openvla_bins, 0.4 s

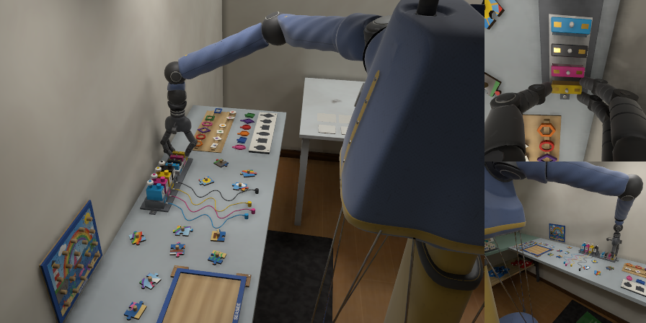R -273 -44 1925, -4 84 54, -99 -12 11, 46, tips 0 -34 175, 15 35 178, -15 34 177. Base. Camera 1842, 1 -85 -53

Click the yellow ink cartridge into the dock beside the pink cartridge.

128 128 128 128 128 128 92 128 103 135 128 150 133 128 148 133 128 128 128
